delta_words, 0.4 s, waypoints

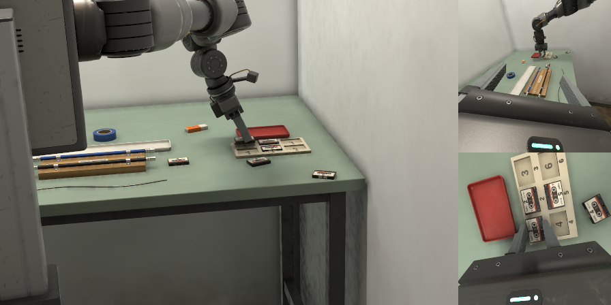R 18 597 1853, 41 91 5, 12 0 -99, 32. L -601 404 1637, 90 7 42, 37 34 -86, 110. Camera 631, -1 33 94, 100 4 0

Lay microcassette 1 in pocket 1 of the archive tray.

R down 2 near 1 close 32 L right 0
